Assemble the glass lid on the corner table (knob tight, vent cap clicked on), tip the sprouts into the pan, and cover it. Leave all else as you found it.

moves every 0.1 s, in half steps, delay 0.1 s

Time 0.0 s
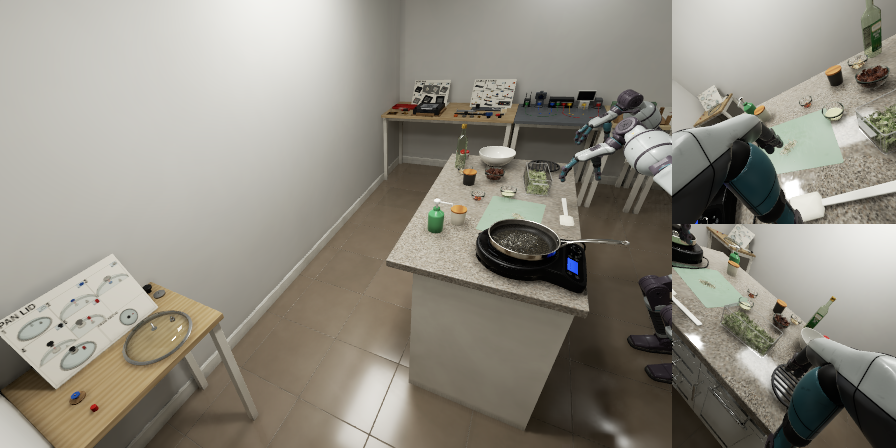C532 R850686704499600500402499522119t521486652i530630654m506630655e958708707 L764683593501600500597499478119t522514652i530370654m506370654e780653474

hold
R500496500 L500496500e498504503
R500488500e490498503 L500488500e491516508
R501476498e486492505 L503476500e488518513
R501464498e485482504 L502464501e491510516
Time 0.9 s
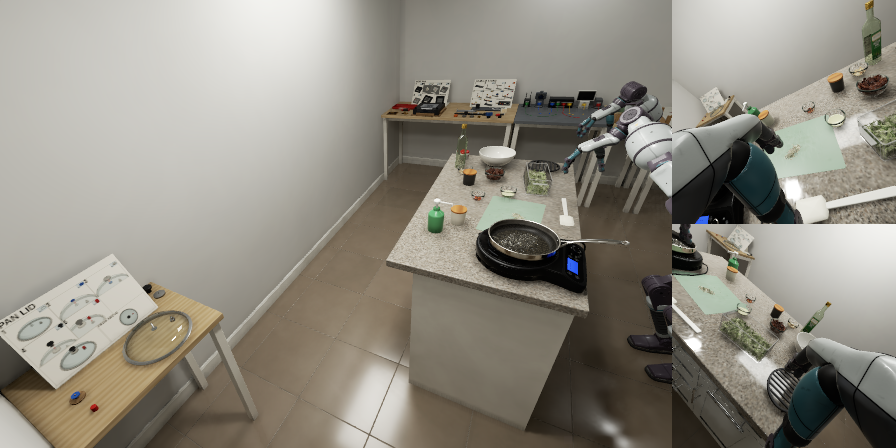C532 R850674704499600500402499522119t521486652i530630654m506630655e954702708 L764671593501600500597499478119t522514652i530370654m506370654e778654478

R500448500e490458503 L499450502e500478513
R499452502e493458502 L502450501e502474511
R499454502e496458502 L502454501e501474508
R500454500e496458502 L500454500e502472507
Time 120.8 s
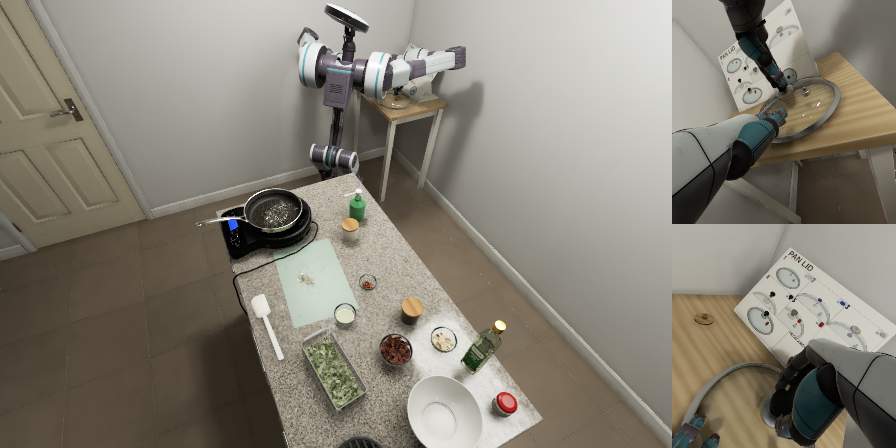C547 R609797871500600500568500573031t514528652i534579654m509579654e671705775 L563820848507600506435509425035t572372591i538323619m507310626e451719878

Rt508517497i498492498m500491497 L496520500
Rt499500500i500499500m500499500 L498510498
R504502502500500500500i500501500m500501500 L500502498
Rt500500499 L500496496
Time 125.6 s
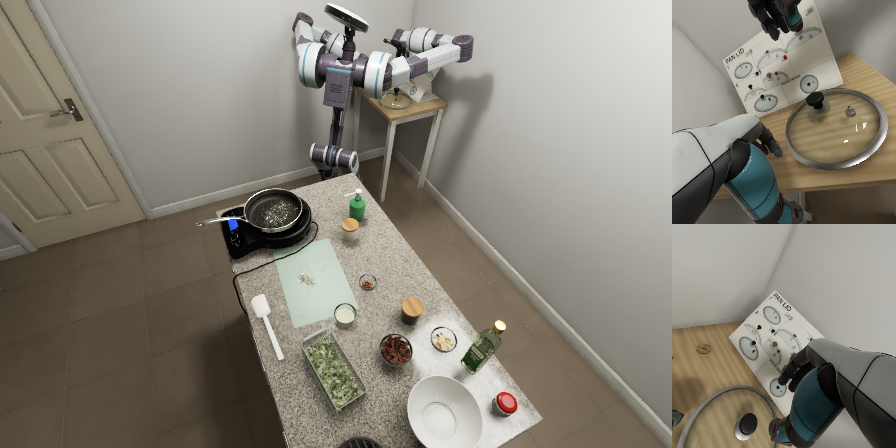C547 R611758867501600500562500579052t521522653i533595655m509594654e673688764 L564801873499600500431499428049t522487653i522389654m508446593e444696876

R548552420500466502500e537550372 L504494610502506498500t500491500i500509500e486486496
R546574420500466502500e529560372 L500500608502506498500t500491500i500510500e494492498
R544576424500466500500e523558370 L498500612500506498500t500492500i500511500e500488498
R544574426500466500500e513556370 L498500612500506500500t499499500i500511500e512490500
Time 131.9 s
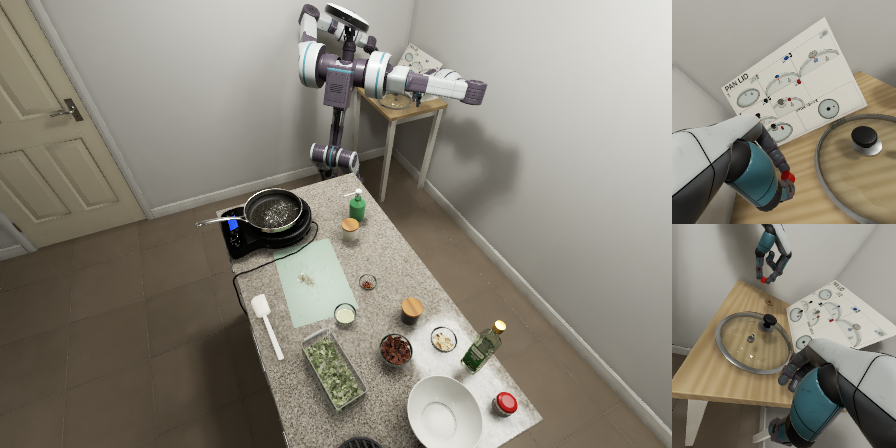C547 R638797823500600501496499600052t521522653i533595655m509594654e677715690 L583784897500600501419500442003t522459653i525427655m509445579e456685875

L560496400500508500500e558494498
L558500398500508500500e562500498
L558508398498508500500e564506498
L558508398498508500500t503488497i501512496e568508496
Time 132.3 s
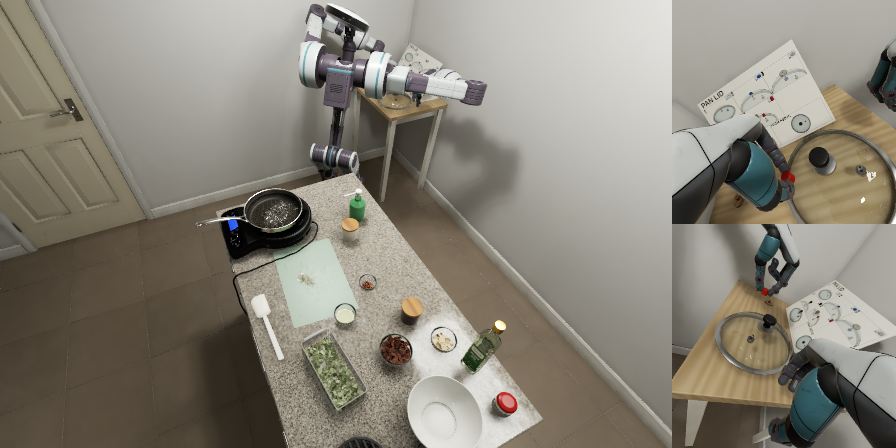C547 R638797822500600500496500600052t521522653i533595655m509594654e677715690 L595784876500600500416500446003t522459653i525427655m509445579e467685875

L554514410500508500500t503486496i501513495e568510494
L542538428t503488497i501512496e558528498
L528550454500504498500t502489497i501510497e544538500
L512548478t502490498i501509498
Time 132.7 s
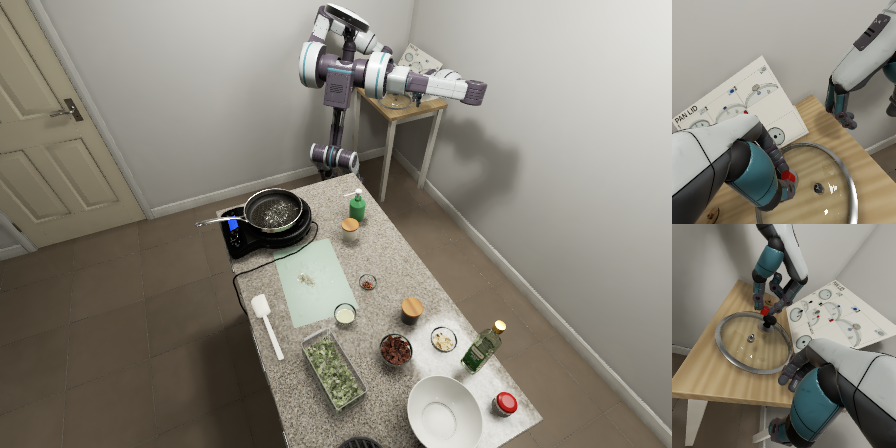C547 R638797822500600500496500600052t521522653i533595655m509594654e677715690 L606788858499600500413500450003t523459653i524427655m509445579e481687874

L502528496t502492498i501508498
L498516500500500500500t501493498i501507498
hold
hold
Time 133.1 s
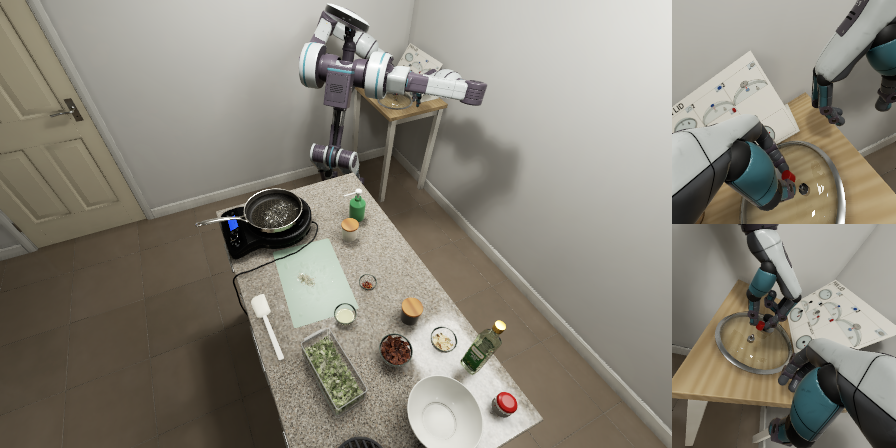C547 R638797823500600500496500600052t521522653i533595655m509594654e677715690 L607795855500600500413500451003t523459653i524426655m509445579e483693875

Lm500500501
hold
L496510494
L492522488
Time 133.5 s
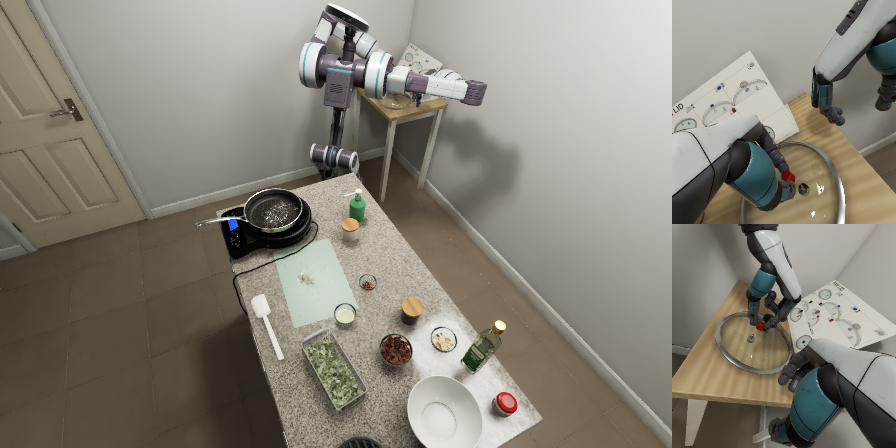C547 R638797822500600500496500600052t521522653i533595655m509594654e677715690 L608795855500600500413500451004t523459653i524426655m509445580e484693875

L492526488
L496520494
L500514500
L500510500t499493498
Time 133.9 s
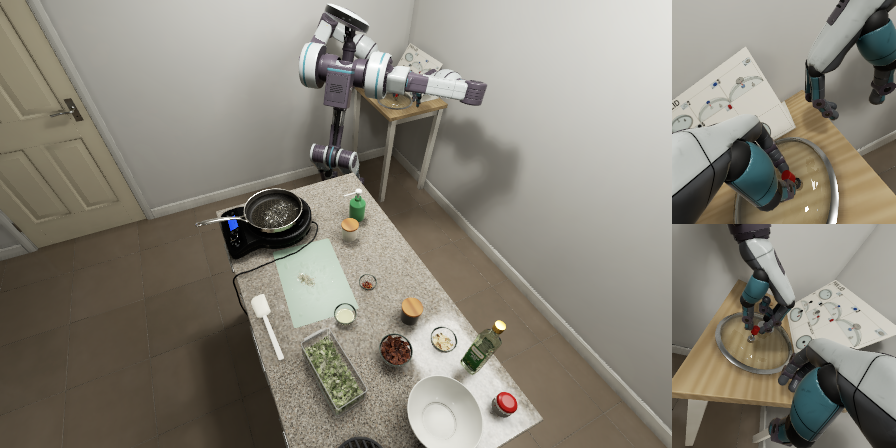C547 R638797822500600500496500600052t521522653i533595655m509594654e677715690 L606799853500600500413500451003t523459653i524426655m509445580e483697875

L500508500
L500506500
L500506500
L500506500
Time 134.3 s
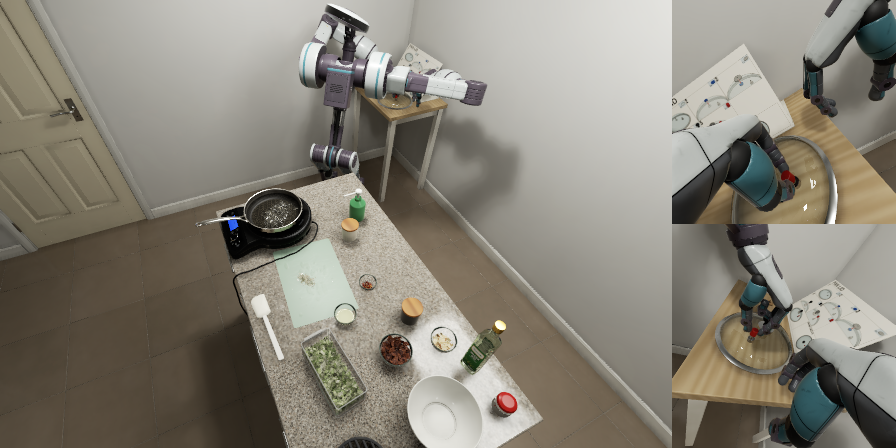C547 R638797822500600500496500600052t521522653i533595655m509594654e677715690 L606801853500600500413500451003t522459653i524426655m509445580e484698875

L500508500e508500498
L500508500
L500508500
L500508500
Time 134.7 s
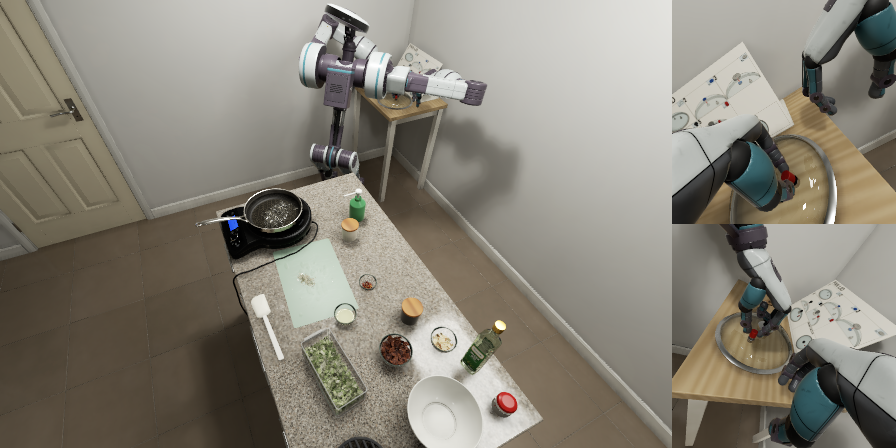C547 R638797822500600500496500600052t521522653i533595655m509594654e677715690 L606803853500600500413500451003t522459653i524426655m509445580e484698875

L500506500
hold
hold
hold
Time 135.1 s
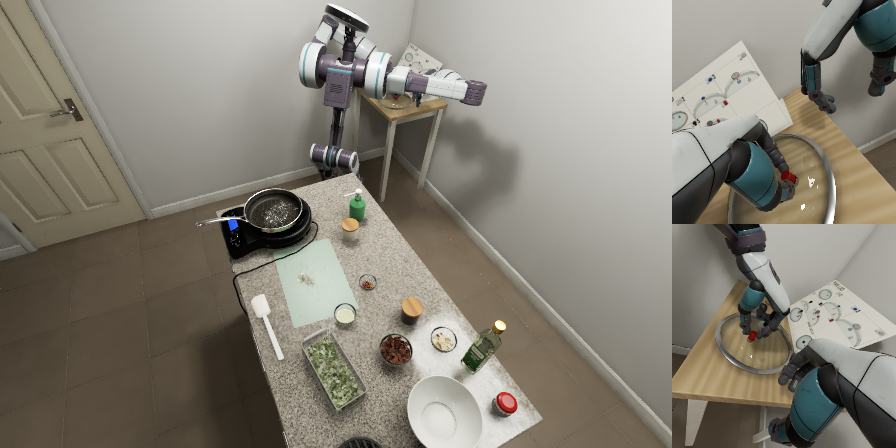C547 R638797822500600500496500600052t521522653i533595655m509594654e677715690 L606804853500600500413500451003t522459653i524426655m509445580e484699875

Lt501496499i501504499
Lt500499500i500501500
Lt500501500i500499500
hold
